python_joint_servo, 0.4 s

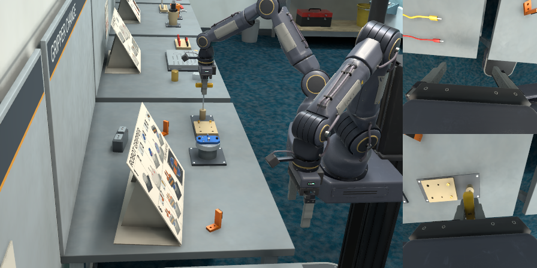R joints 19 30 -21 83 -7 57 -32, 444 -493 139, 0 0 -100, 0 -100 0, 17. L joints 14 9 -31 99 -11 60 -40, 321 501 207, 0 0 -100, 0 -100 0, 110. Torso joints 579. Base. Camera 714 1537 921, -12 -89 -43, -99 11 5
right.servo_j([0.329, 0.531, -0.360, 1.447, -0.122, 0.986, -0.565])
right.gripper.move(0.017)
left.servo_j([0.251, 0.162, -0.538, 1.720, -0.192, 1.042, -0.696])
left.gripper.move(0.110)
torso.move(0.579)
base.move(0.000, 0.000, 0.000)

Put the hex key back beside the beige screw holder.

right.servo_j([0.339, 0.547, -0.358, 1.450, -0.118, 0.966, -0.569])
right.gripper.move(0.028)
